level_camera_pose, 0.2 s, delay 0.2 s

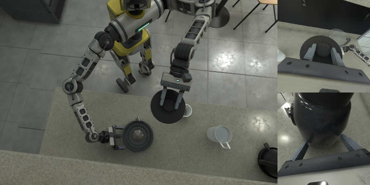R -77 994 -32, 81 58 -4, 20 -34 -92, 110. L 127 629 112, -20 53 -83, -97 0 23, 50. Camera 1056, 0 97 25, 100 0 0
R481748242581558496520466408110 L532657278480553417403500523050

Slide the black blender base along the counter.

R495748256582558499522466409110 L532657278480553417403500523040
